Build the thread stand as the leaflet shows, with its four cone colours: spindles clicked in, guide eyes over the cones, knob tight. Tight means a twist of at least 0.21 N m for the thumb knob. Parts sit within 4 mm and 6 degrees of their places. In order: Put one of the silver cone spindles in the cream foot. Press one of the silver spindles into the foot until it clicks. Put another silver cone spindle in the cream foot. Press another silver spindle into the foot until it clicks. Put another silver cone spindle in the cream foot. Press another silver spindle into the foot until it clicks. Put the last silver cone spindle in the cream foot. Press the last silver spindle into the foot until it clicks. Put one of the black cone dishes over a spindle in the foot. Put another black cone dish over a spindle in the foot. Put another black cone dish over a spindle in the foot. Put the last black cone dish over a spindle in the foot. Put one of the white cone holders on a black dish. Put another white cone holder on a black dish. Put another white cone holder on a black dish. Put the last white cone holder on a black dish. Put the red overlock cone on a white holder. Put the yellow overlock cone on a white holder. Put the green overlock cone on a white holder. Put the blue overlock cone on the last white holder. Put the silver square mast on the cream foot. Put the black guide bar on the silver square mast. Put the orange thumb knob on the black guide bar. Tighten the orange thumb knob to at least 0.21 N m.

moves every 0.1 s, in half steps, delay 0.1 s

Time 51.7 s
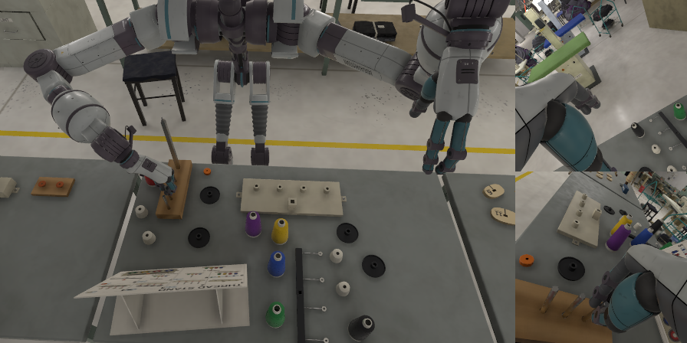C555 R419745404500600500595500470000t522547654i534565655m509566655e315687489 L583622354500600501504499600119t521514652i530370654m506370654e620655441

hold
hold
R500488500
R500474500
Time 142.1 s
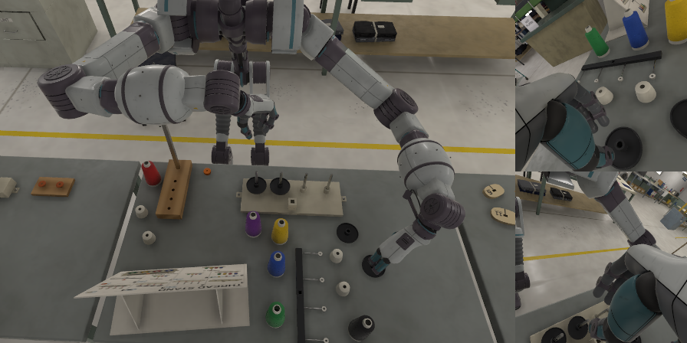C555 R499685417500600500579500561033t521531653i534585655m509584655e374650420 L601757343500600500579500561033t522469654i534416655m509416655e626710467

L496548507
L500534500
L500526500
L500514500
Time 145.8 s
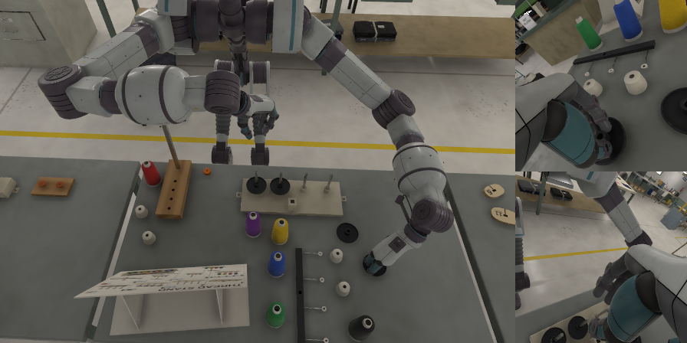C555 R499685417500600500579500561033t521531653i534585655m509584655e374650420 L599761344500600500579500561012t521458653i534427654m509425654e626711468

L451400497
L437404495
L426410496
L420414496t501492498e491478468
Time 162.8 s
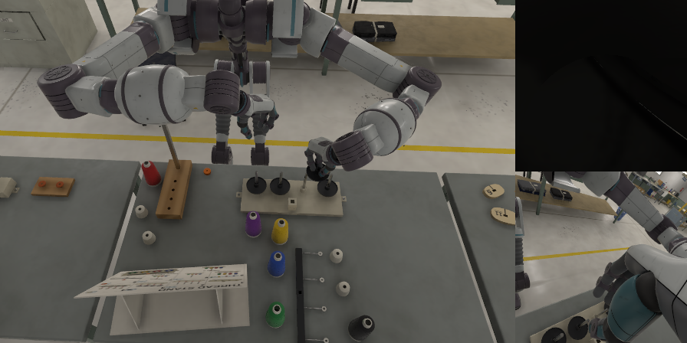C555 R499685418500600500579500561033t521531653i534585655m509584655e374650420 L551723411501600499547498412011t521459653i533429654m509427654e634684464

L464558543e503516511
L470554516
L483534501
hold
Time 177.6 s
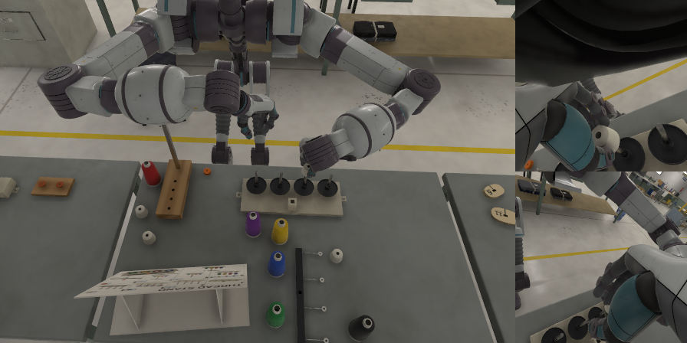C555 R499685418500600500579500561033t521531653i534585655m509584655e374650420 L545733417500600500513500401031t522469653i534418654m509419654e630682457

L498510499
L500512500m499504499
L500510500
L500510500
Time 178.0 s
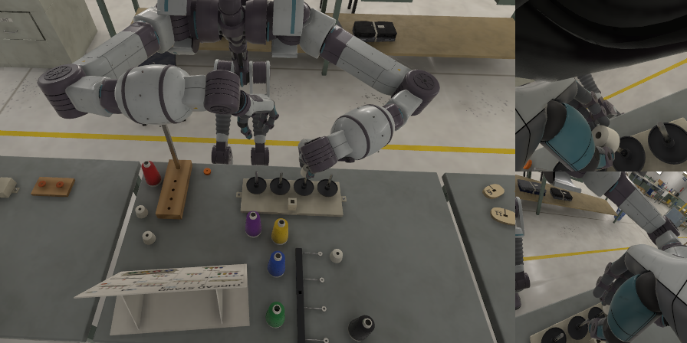C555 R499685417500600500579500561033t521531653i534585655m509584655e374650420 L545735417500600500513500401031t522469653i534418654m509419654e630683457

L500510500
L499508502
hold
hold
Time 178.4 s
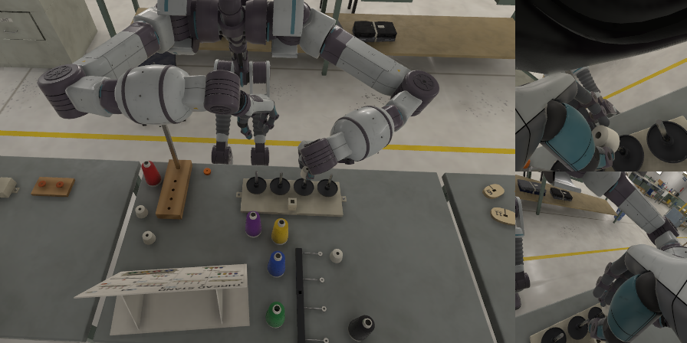C555 R499685417500600500579500561033t521531653i534585655m509584655e374650420 L545736417500600500513500401031t522469653i534418654m509419655e630683457

L499516502
L499532502
L500544500
L499550502e499510502
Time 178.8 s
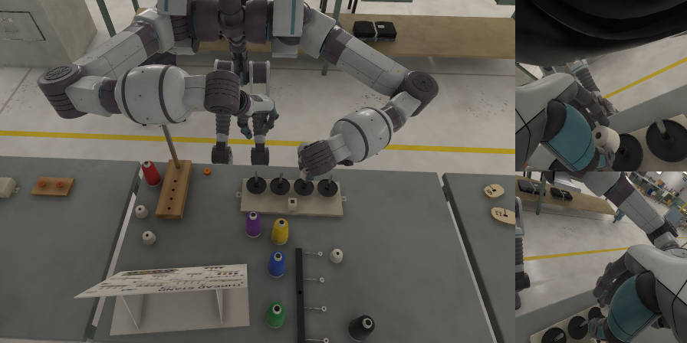C555 R499685417500600500579500561033t521531653i534585655m509584655e374650420 L545740417500600500513500401030t522470653i534418654m509419654e629686457

L499554502
L499550502
L499538502
L500524500
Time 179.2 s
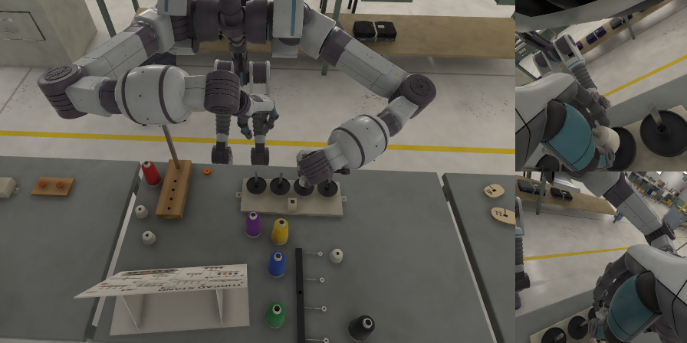C555 R499685417500600500579500561033t521531653i534585655m509584655e374650420 L545751417500600500513500401030t522470653i534419654m508420654e629688457

hold
hold
hold
hold
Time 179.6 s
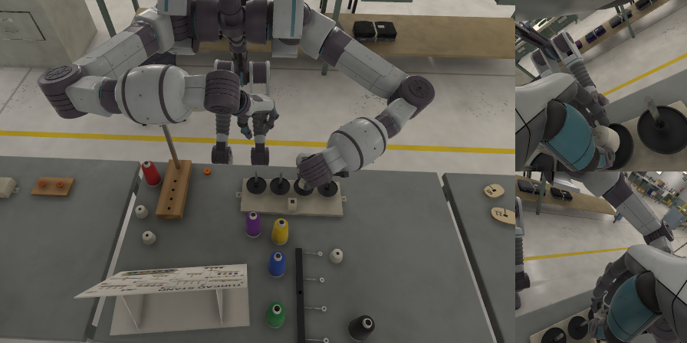C555 R499685418500600500579500561033t521531653i534585655m509584655e374650420 L545753417500600500513500401031t522470653i534418654m509419654e629689458

Lt499495499i500501500m500501500
Lt500501500i500501500m500501500
Li500499500m500499500
hold
Lt500501500i500498500m500498500
Li500498500m500498500
Lt500505500i500495500m500495500
Lt500506500i500493500m500491500
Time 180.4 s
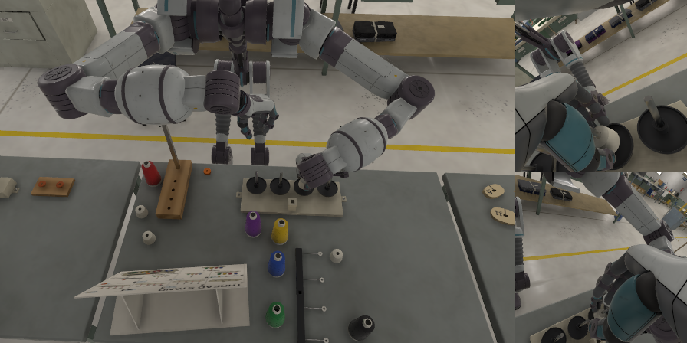C555 R499685417500600500579500561033t521531653i534585655m509584655e374650420 L545753417500600500513500401037t522473653i534415654m509416654e629689458

Lt500504500
Lt500501500
Lt500499500
Li500499500
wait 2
L500492500
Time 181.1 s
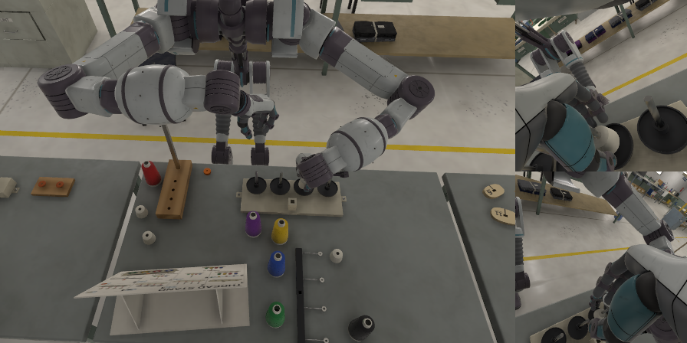C555 R499685418500600500579500561033t521531653i534585655m509584655e374650420 L545753417500600500513500401047t522476653i534409654m509409654e629689458

L500480500
L500464500
L499450502
L499434502
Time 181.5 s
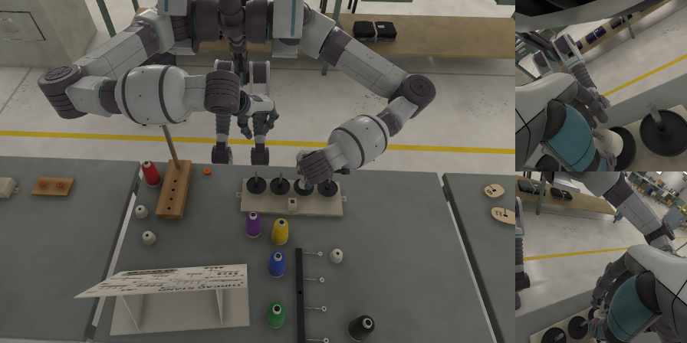C555 R499685417500600500579500561033t521531653i534585655m509584655e374650420 L545746417500600500513500401047t522476653i534409654m509409654e629687458

L499422498500498500500
L488416484500492500500e495470482
L477422466502486501500e485472468
L485456435502482501500e478488464
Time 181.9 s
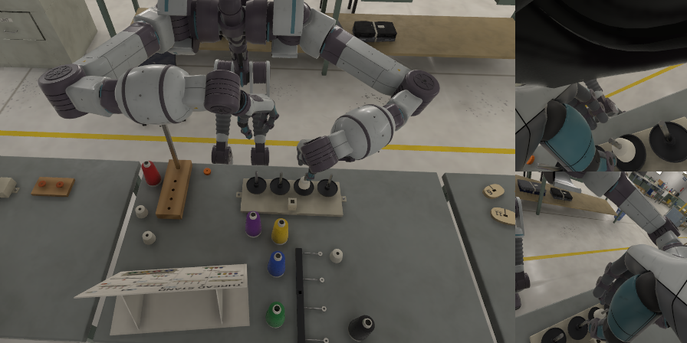C555 R499685418500600500579500561033t521531653i534585655m509584655e374650420 L543729414500600499518499402047t522476653i534409654m509409654e628681454

L503498409500480500500e473502465
L519526397500480500500e474510469
L527534397500480500500e475512472
L530536401500480500500e477510474
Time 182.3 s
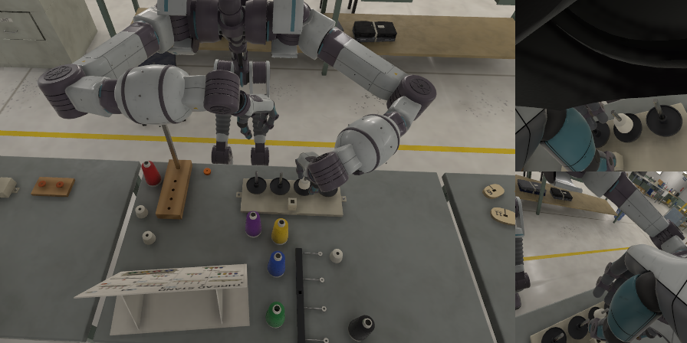C555 R499685417500600500579500561033t521531653i534585655m509584655e374650420 L545731395500600501532501405047t522476653i534409654m509408654e623682447

L532538403498480499500
L534538404496480499500
L534540404496480499500
L536538402496480499500
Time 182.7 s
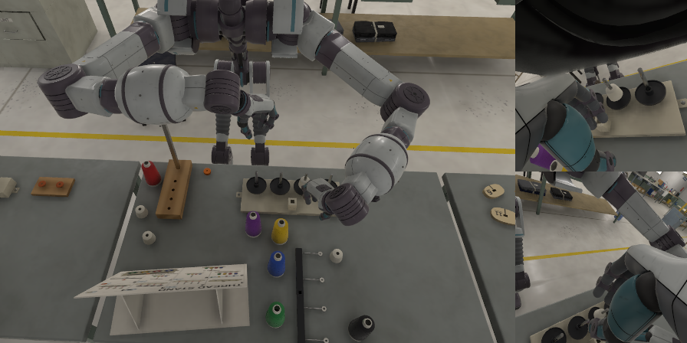C555 R499685418500600500579500561033t521531653i534585655m509584655e374650420 L552739375500600501545501411047t522476653i534409654m509408654e616685441

L540536403498480499500e461504463
L545532409498482499500e461498463
L549526415497482497500
L546520432497486497500
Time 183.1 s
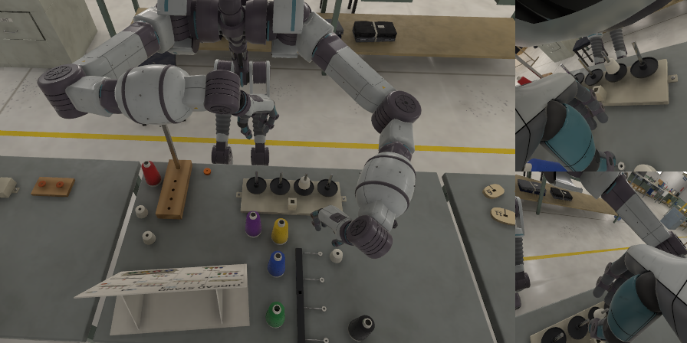C555 R499685417500600500579500561033t521531653i534585655m509584655e374650420 L561745356499600501557502418047t522476653i534409654m509408654e608686433

L537514453497488497500
L522510475
hold
hold
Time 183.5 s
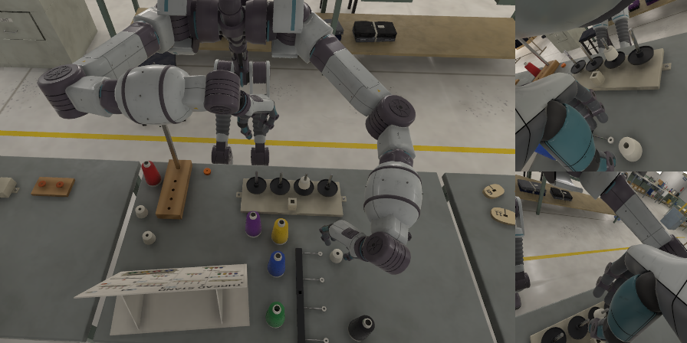C555 R499685417500600500579500561033t521531653i534585655m509584655e374650420 L566747349500600501561501421047t522476653i534409654m509408654e604686430

hold
hold
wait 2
L501502498
hold
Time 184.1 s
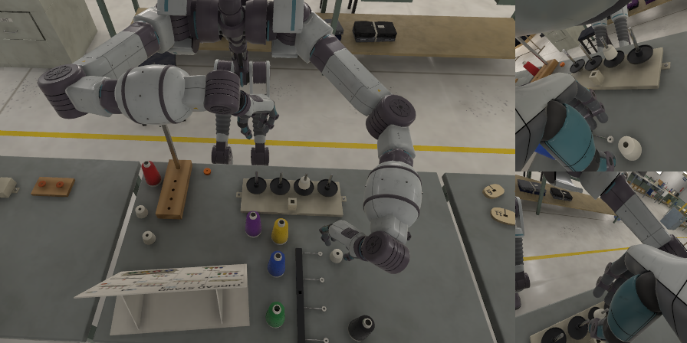C555 R499685417500600500579500561033t521531653i534585655m509584655e374650420 L566747349501600500561500421047t522476653i534409654m509408654e604686430

hold
hold
L506524506
L515546511499500502500
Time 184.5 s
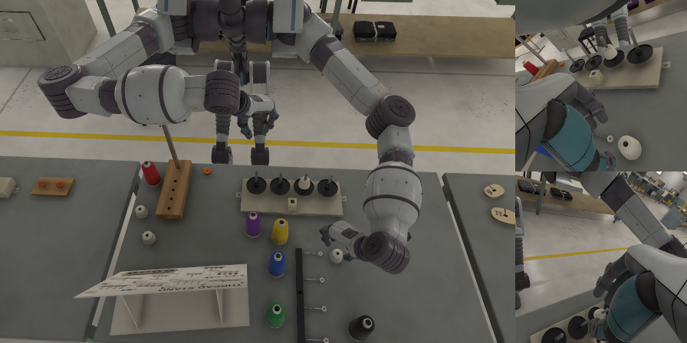C555 R499685418500600500579500561033t521531653i534585655m509584655e374650420 L566749349501600500561500421047t522476653i534409654m509408654e604687431

L519560514
L517556512e509516513
L510558509e502516507
L503552503
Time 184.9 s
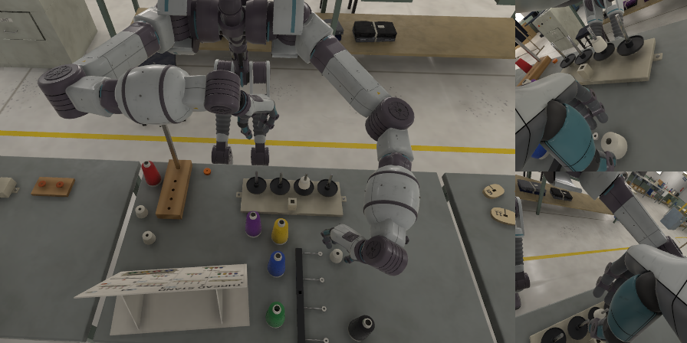C555 R499685418500600500579500561033t521531653i534585655m509584655e374650420 L570761352500600500561500421047t522476653i534409654m509408654e606691433

L499538502
L500524500
hold
hold
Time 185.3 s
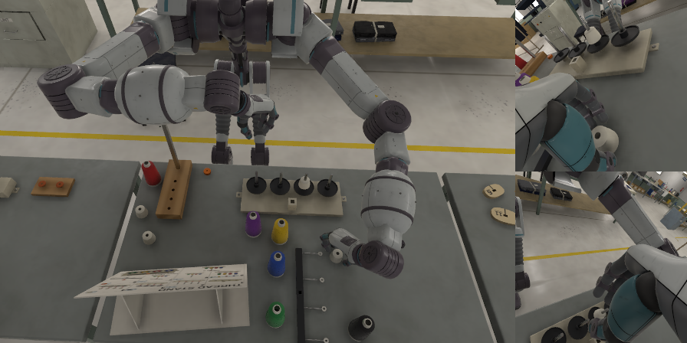C555 R499685417500600500579500561033t521531653i534585655m509584655e374650420 L570767352500600500561500421047t522476653i534409654m509408654e604694433

hold
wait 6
Lt499497500i499503500m500503500
Lt499495500i499504500m500505500
hold
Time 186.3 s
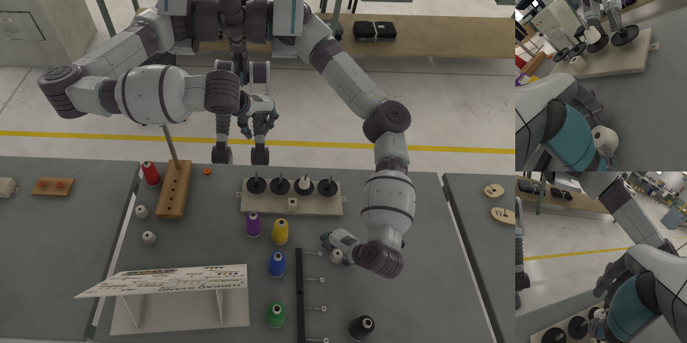C555 R499685418500600500579500561033t521531653i534585655m509584655e374650420 L570767352500600500561500421044t521475653i534410654m509410654e605693433

Lt500496500i500504500m501505500
Lt500496500i500504500m501505500
Lm500505500
Lt500496500i500504500m500502500
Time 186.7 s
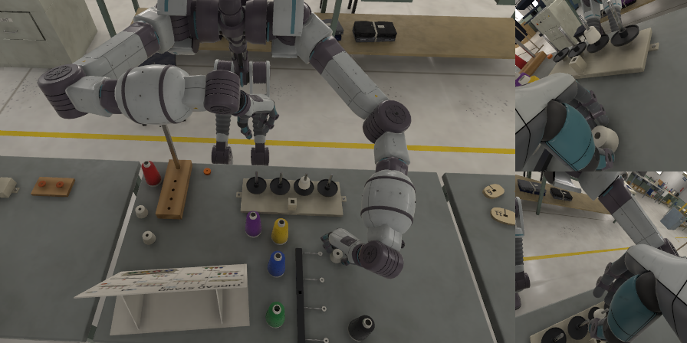C555 R499685418500600500579500561033t521531653i534585655m509584655e374650420 L570767352500600500561500421034t521470653i533415654m509416655e605693433

Lt500501500m500500499
Li500504501
L500500500t500499500i500499501m500501500
Lt501494499i500500499m500503500
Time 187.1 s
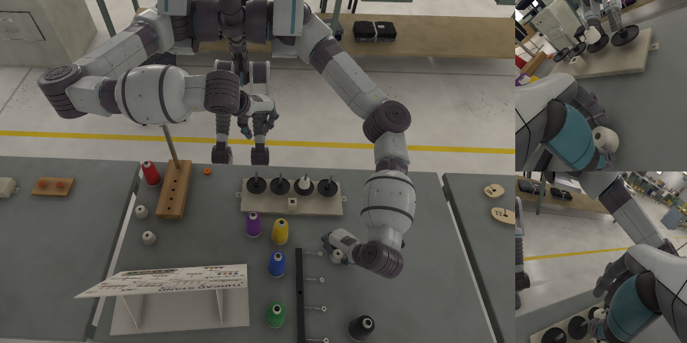C555 R499685418500600500579500561033t521531653i534585655m509584655e374650420 L570767352500600500561500421033t521471653i533418655m509416654e605693433

Lt501491499i500501499m500504500
Lt501494499m500503499
Lt500494499m499504499
Lt500494499
Li500502499
Lt500492498i500503499m500505498
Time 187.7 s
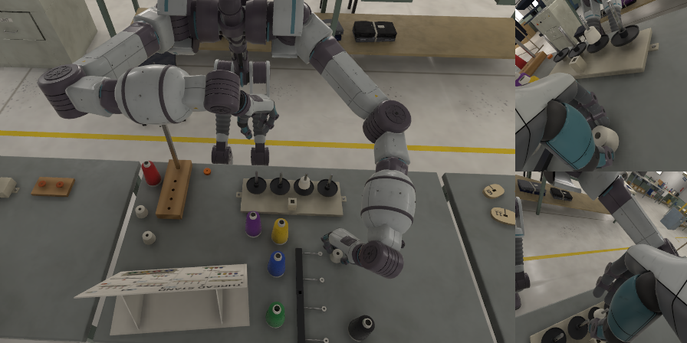C555 R499685418500600500579500561033t521531653i534585655m509584655e374650420 L570767352500600500561500421031t522468653i534418654m509417655e605693433

L500488500
L500464500
L497444518500502500500
L495438551500504500500i499503500e552474537
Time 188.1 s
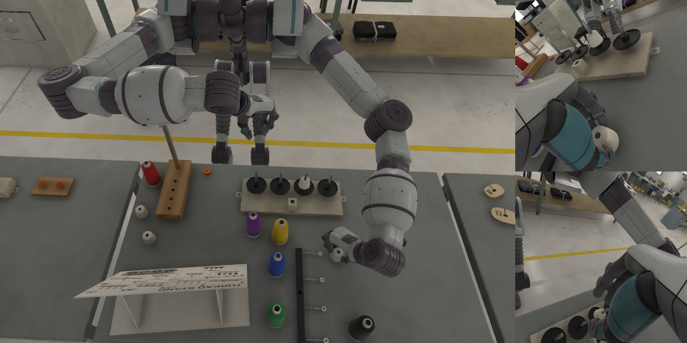C555 R499685417500600500579500561033t521531653i534585655m509584655e374650420 L569760353500600500561500420030t522468653i534418654m509417654e607691434

L494440580500508500500t500491498m500505498e568474557
L497438591500512500500t500490498i499504499m500506498e567476560
L496440595501516502500e561478561
L496442595504516501500e554476556
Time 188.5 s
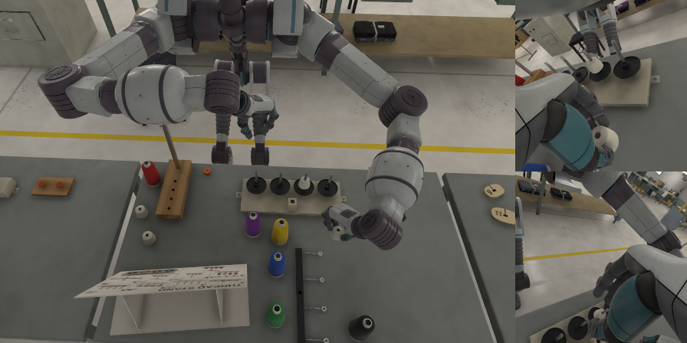C555 R499685418500600500579500561033t521531653i534585655m509584655e374650420 L568747371500600498554498416030t521468653i533419654m509417654e621686446

L497442597504516501500e550476555
L497442597504516501500e546476556
L497442597504518501500e542474555
L497446599504518501500e538476553
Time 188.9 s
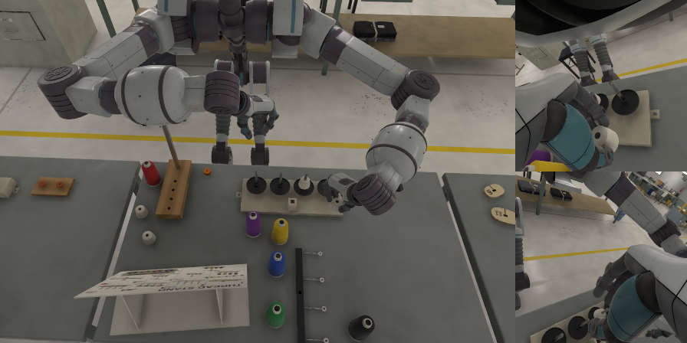C555 R499685417500600500579500561033t521531653i534585655m509584655e374650420 L568735391501600498543498410030t521468653i533419654m509417654e631680458

L498458602504516501500e539476558
L500472602504516501500
L502492590504514501500
L502516568504512501500
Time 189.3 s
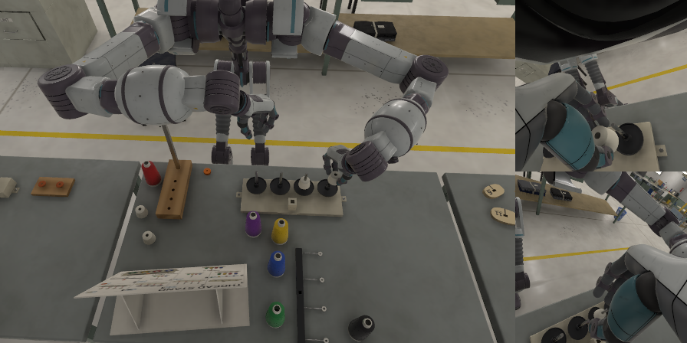C555 R499685418500600500579500561033t521531653i534585655m509584655e374650420 L568729411501600499533499406030t521468653i533419654m509417654e639676470

L502526540504508501500
hold
L499504502
hold
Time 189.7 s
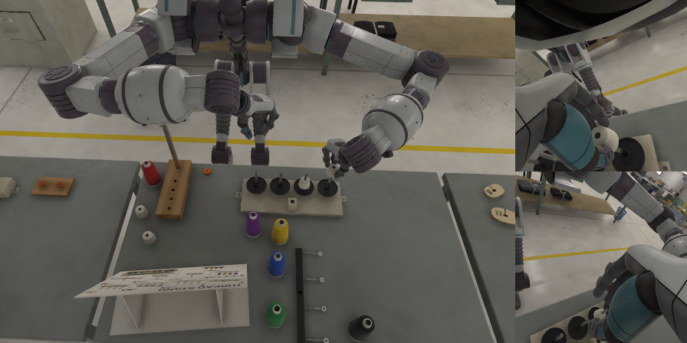C555 R499685417500600500579500561033t521531653i534585655m509584655e374650420 L568732416500600500530500404030t521468653i533419654m509417654e640676473

hold
L499502502
L499506502
L498510501
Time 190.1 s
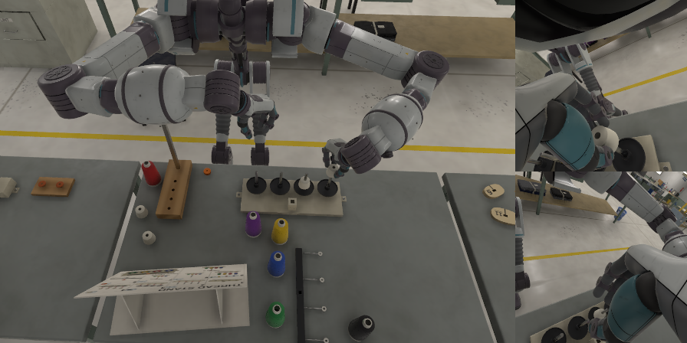C555 R499685418500600500579500561033t521531653i534585655m509584655e374650420 L568732416500600500530500405030t521468653i533419654m509417654e640677473

L498510499
L500510500
L500510500
L500512500
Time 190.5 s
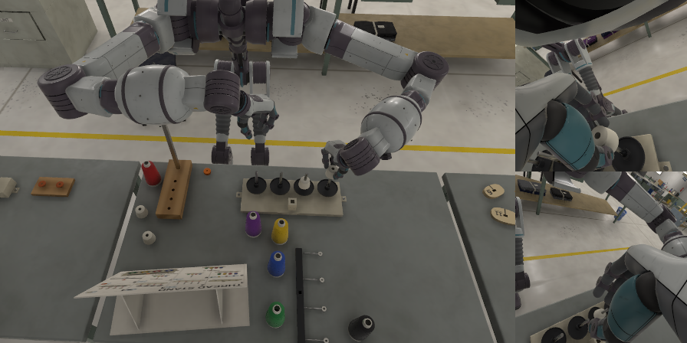C555 R499685417500600500579500561033t521531653i534585655m509584655e374650420 L568734416500600500530500405030t521468653i533419654m509417654e640677473

L500512500
L500498500
hold
hold
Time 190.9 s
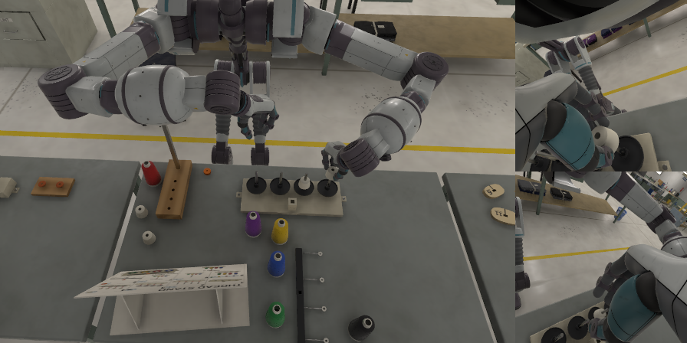C555 R499685417500600500579500561033t521531653i534585655m509584655e374650420 L568735416500600500530500405030t521468653i533419654m509417654e640677473

L499500502
hold
hold
hold
L499502502
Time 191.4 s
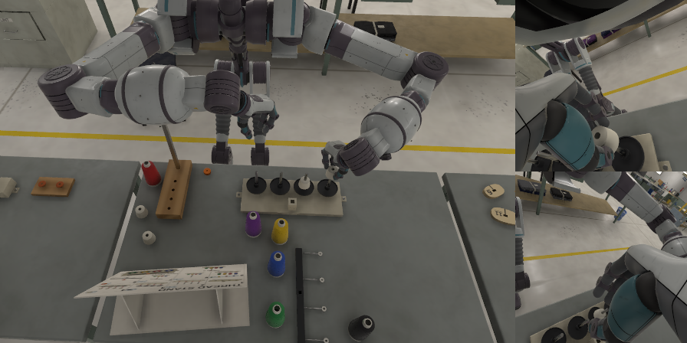C555 R499685417500600500579500561033t521531653i534585655m509584655e374650420 L568735416500600500530500405030t521468653i533419654m509418654e640677473

L499506502
L500508500
L500510500
hold
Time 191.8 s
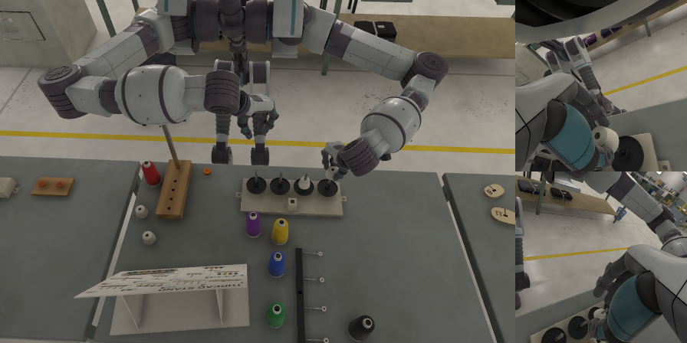C555 R499685417500600500579500561033t521531653i534585655m509584655e374650420 L568736416500600500530500405030t521468653i533419654m509418654e640678473

hold
hold
L499516502
L499532502
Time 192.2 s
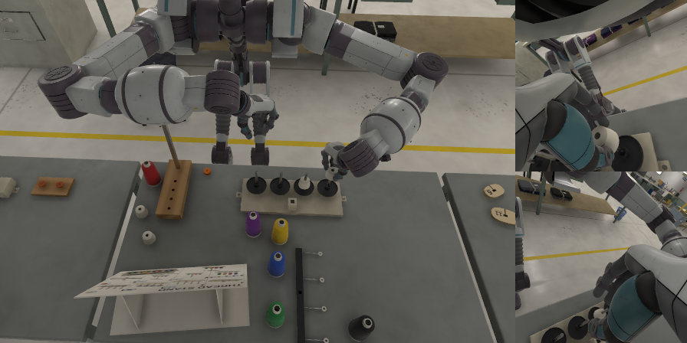C555 R499685418500600500579500561033t521531653i534585655m509584655e374650420 L568737416500600500530500405030t521468653i533419654m509418654e640678473

L499544502i500502500m500506498
L499550502
L498554501
L498552501
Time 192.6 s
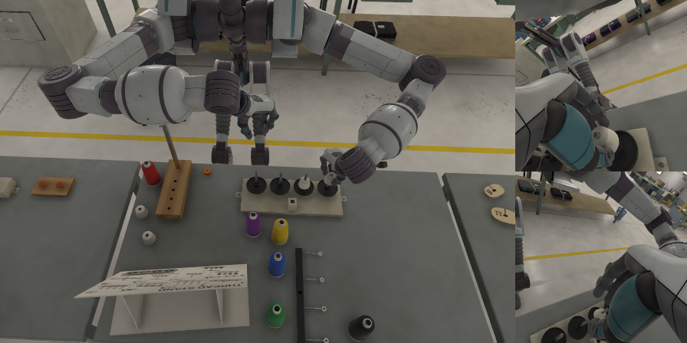C555 R499685417500600500579500561033t521531653i534585655m509584655e374650420 L568747416500600501530501405030t521469653i534419654m509418654e639681473

L499538502
L500522500
L500510500
hold
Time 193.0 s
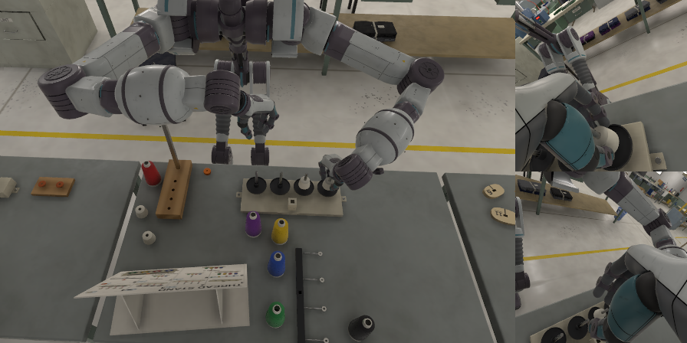C555 R499685418500600500579500561033t521531653i534585655m509584655e374650420 L568752416500600501530500405030t521469653i534419654m509418654e639683473

L499504502
hold
L500500500
hold
hold
hold
L500500500
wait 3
Lt500490498
Lt500495499i500501500m500503499
Lt500501500i500499500m500500501
Lm500499500
Li500499500
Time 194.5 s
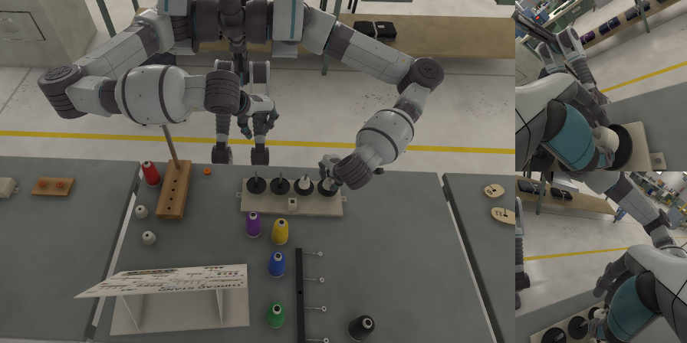C555 R499685418500600500579500561033t521531653i534585655m509584655e374650420 L568752416500600500530500405032t521470653i534418655m509417655e639683473

Lt500501500i500499500m500499499
Li500498500m500498500
Lt500505500i500494500m500494500
Lt500506500i500492500m500492500
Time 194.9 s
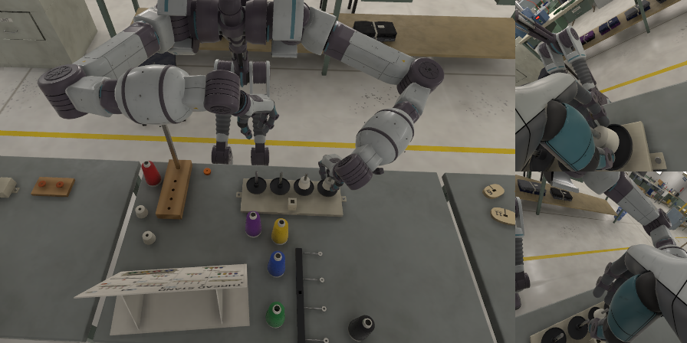C555 R499685418500600500579500561033t521531653i534585655m509584655e374650420 L568752416500600500530500405037t521472653i534415655m509414654e639683473

Lm500494500
Lt500501500
hold
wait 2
R482512490500496500500t500498500i499502500m500502500 L500492500
